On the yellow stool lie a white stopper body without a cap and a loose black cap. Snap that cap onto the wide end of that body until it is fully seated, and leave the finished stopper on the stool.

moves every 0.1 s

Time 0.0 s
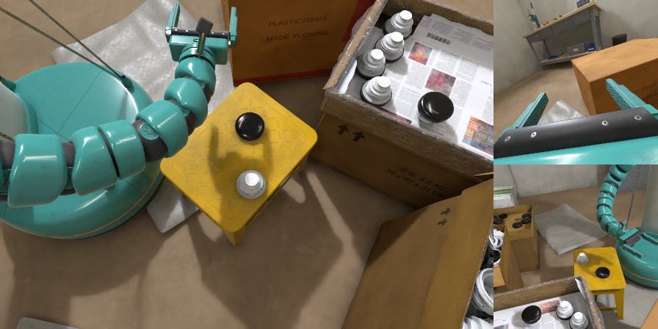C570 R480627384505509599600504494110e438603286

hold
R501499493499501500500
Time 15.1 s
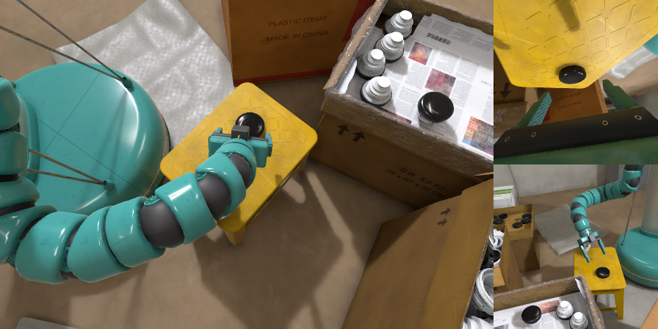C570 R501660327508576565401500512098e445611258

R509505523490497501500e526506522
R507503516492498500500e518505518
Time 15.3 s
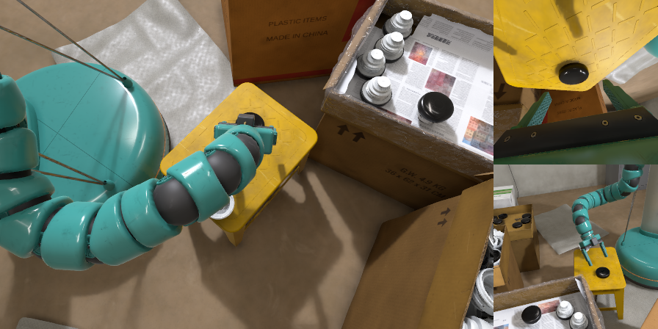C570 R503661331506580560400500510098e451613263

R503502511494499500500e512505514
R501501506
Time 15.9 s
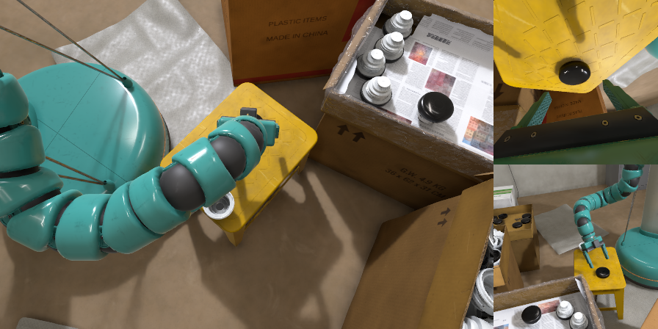C570 R504662333506582557400500510098e454614267

R501517510
R501523513
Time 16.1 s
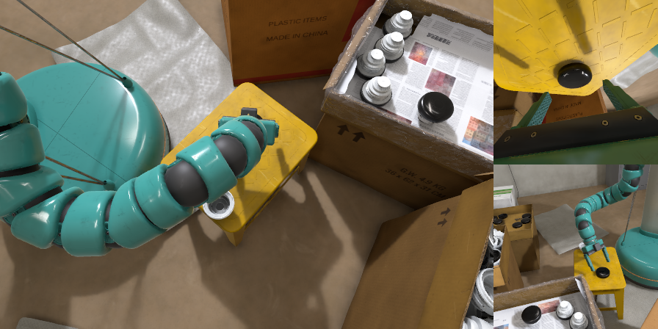C570 R505667336506582557400500509098e454616269

R501524513499500500497
R501519509499500500500
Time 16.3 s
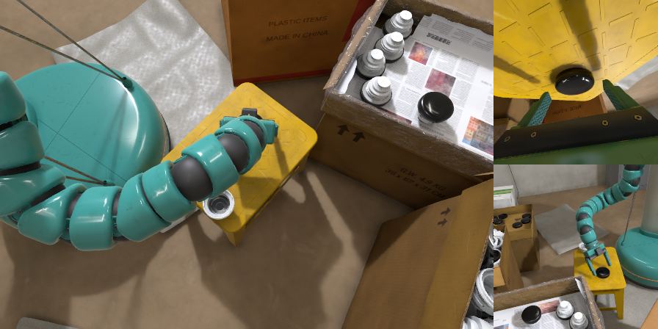C570 R505672339505582556400500509098e455619271

R501513506
R500506503
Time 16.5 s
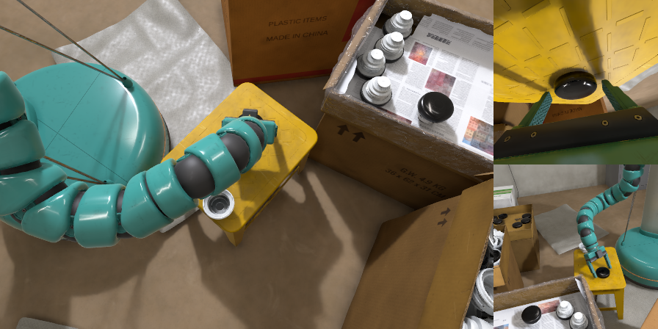C570 R505674339505582556400500509095e455620273

hold
hold
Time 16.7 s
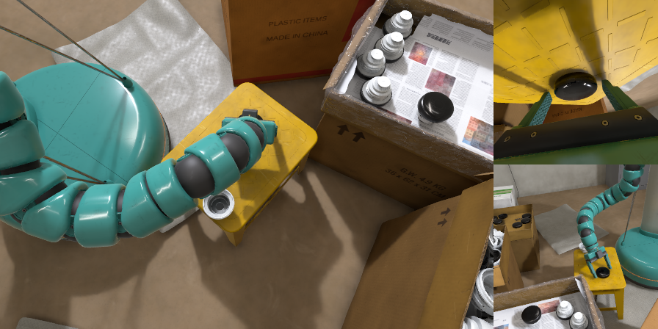C570 R505675340505582556400500509095e455620273

R499500500500500500460
R500500500500500500460
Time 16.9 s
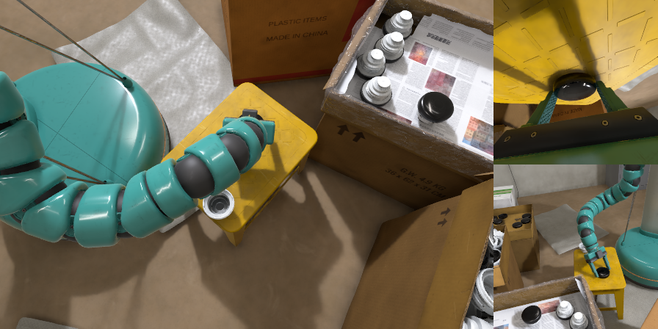C570 R505675340505582556400500509076e455620273

R500499501500500500460
R499499501500500500490
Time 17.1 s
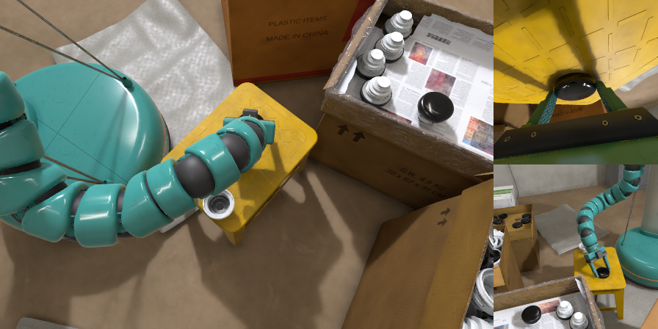C570 R505675340505582556400500509076e455620273

R499493498500500500490
R498482494500500500490
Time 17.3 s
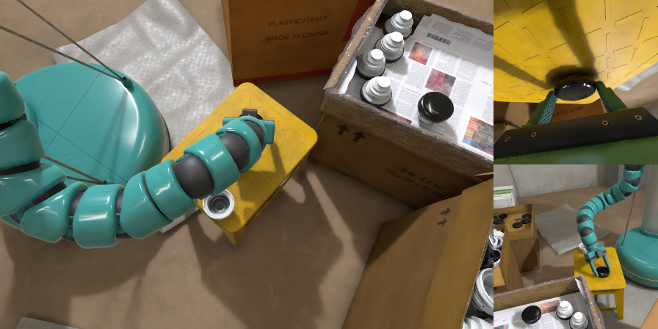C570 R505674339505582556400500509076e455620273

R496470488e496487488
R493462482e494483483
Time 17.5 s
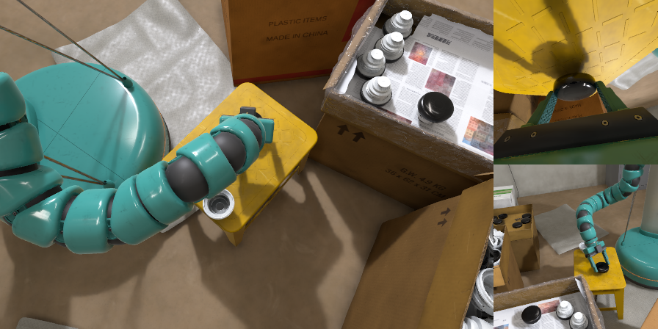C570 R504668337506583556400500510076e454617270

R491465472500502500500e487483477
R487476461500504500500
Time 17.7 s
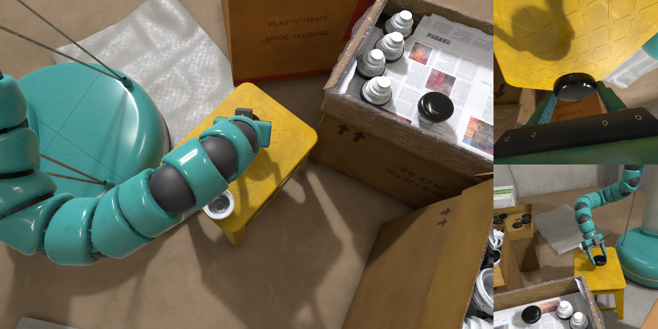C570 R501659329508583555401501512076e452612265

R484488455501506501500e469498476
R483495452501506501500e465506481
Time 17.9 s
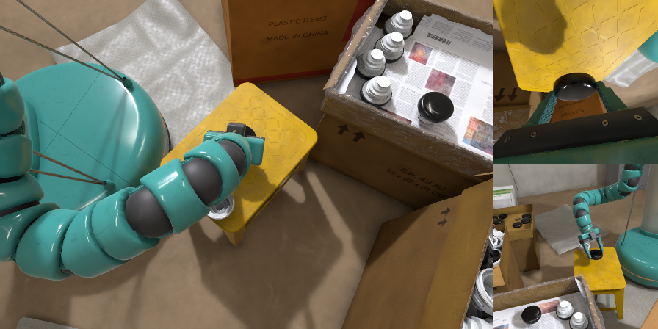C570 R498657319510583555401501516076e445611260

R483499451501506501500e465505482
R484501451500506501500e466499481
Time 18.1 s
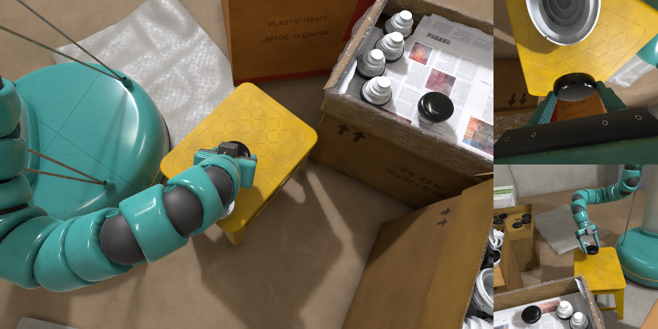C570 R495657309512582556402500521076e437612256

R484502454500506501500
R485501459500506500500
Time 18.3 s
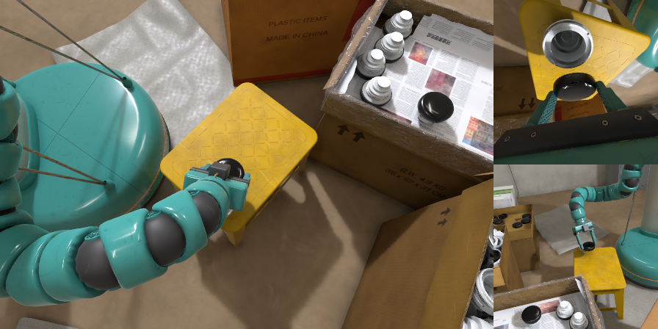C570 R491657299514582555403500525076e431611252

R488501466500505500500
R490503473
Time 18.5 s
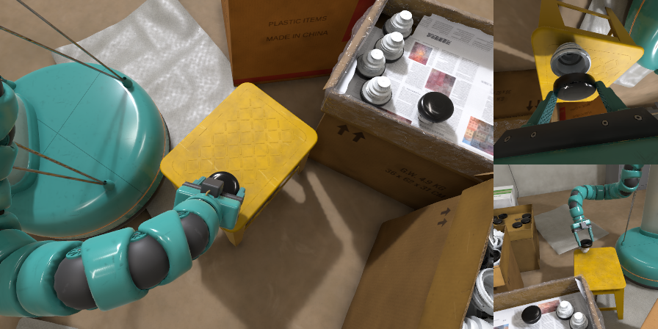C570 R490658294516582555404500528076e425610250

R493504481
R495503487
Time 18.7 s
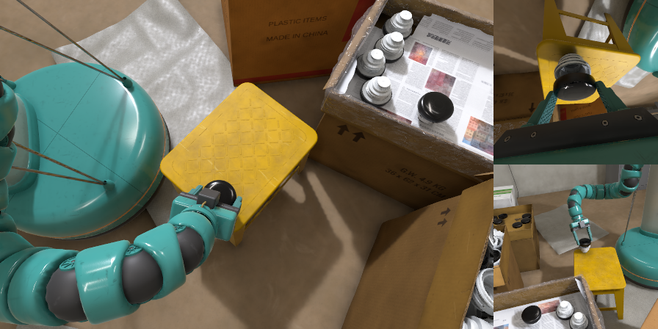C570 R488659289516582555404500528076e423610248

R497501493
hold
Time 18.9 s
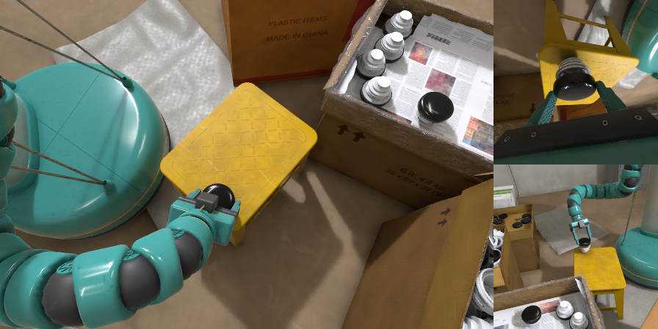C570 R487659288516582555404500528076e422610248

R500500500
hold
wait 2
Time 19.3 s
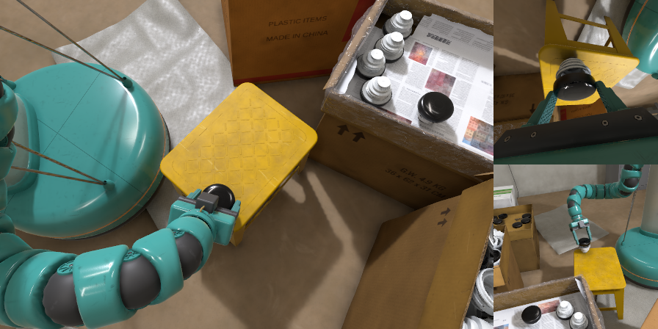C570 R487659288516582555404500528076e422610248

R500504499504500499500
R500509498507500498500
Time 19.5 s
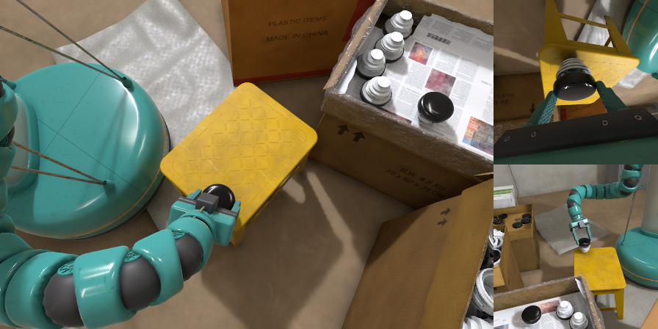C570 R487659287516582555404500528076e422612248

R499509499506501498500
R500506501
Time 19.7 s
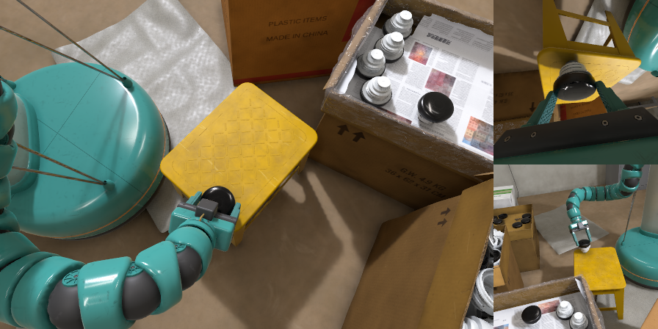C570 R487662287518578561404500529076e421615249

R501503502
R501501503499500500500
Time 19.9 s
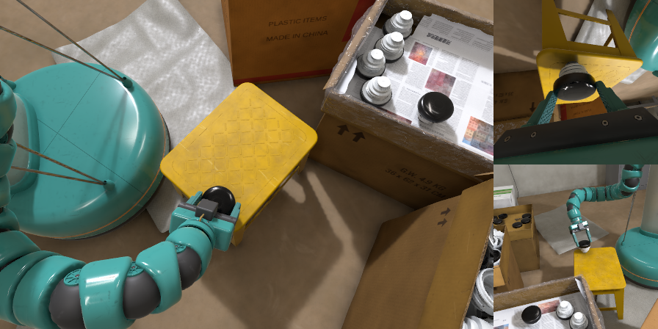C570 R487663287518577561404500529076e421615249

R501501503496500501500
R500502502493500502500e505495502
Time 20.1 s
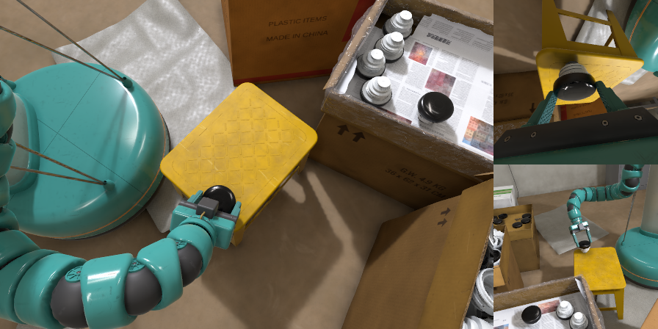C570 R488663288518579559404500529076e421614249

R500505501494500502500
R499507500
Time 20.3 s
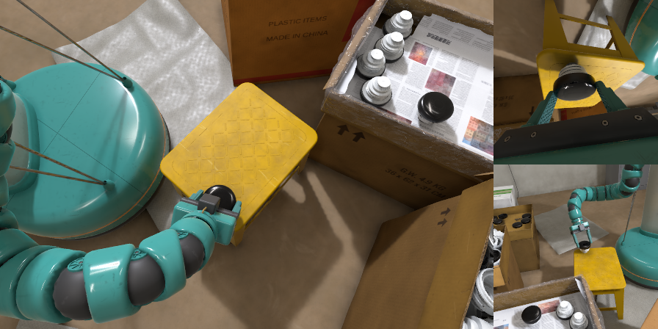C570 R488664288517582555404500529076e422614250

R499508499
R499511499
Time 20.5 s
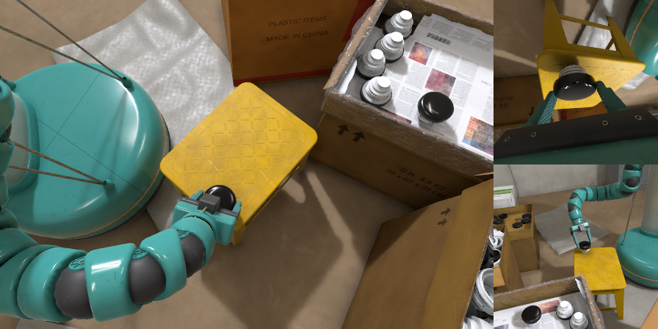C570 R488665288517582555404500529076e422614250

hold
hold
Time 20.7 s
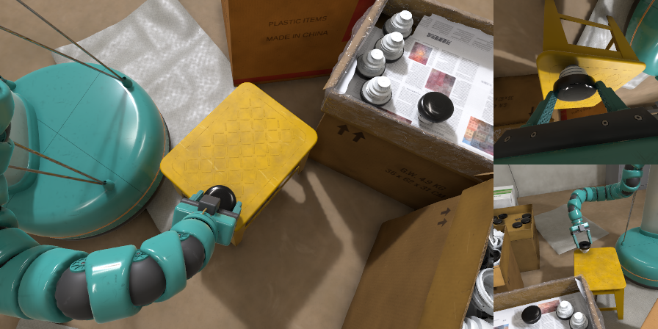C570 R488665288517581556404500529076e422614250

R499502500
R499495500
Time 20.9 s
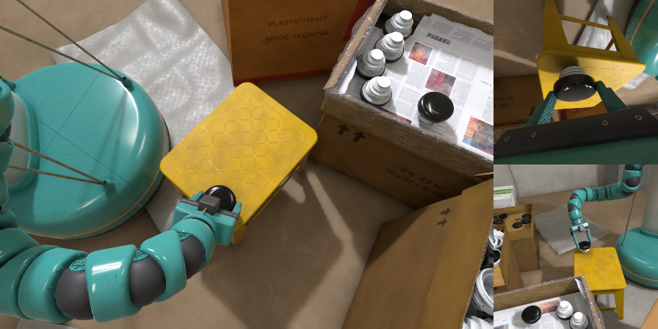C570 R488665288517581556404500529076e422614250

R499490500
R499488500
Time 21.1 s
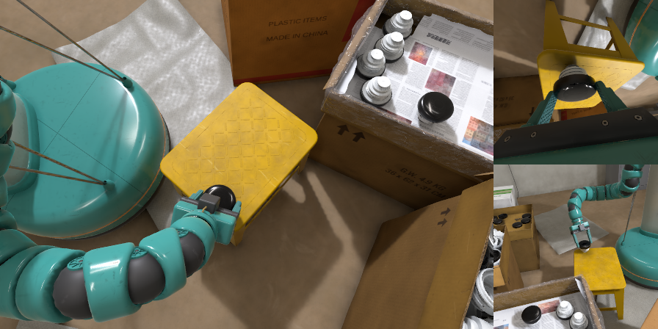C570 R488664288517582554404500529076e422612249

R500492500
hold
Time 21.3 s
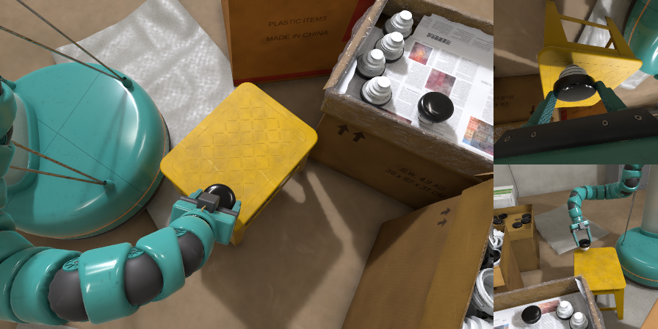C570 R488661288516582554404500529076e422611249

hold
hold
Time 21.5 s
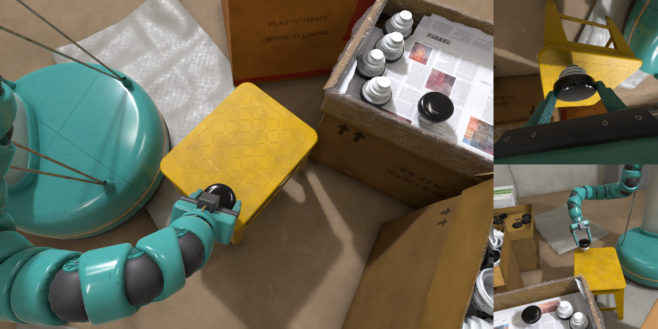C570 R488661288516582555404500529076e422612249

R500505500
R499510500
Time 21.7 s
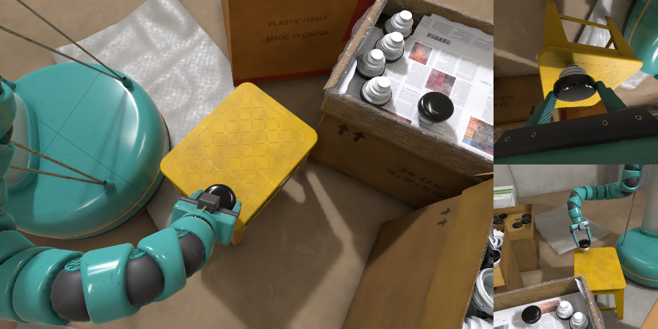C570 R488663288516582555404500529076e422612249

R499509500
R500504499499500500524
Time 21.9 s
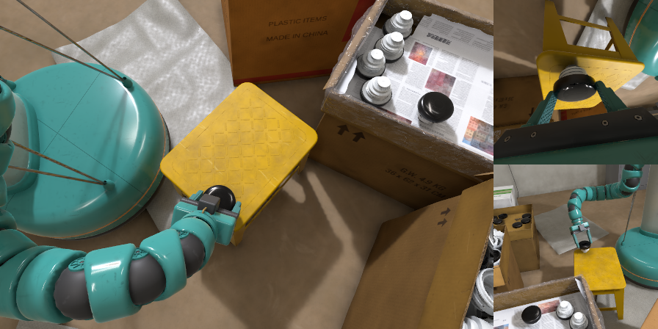C570 R487665288516582555404500529076e422613249

R500501499
hold
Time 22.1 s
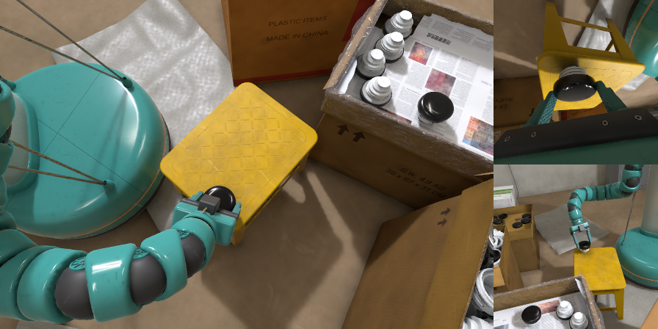C570 R488665288516582554404500529076e422613249

hold
hold
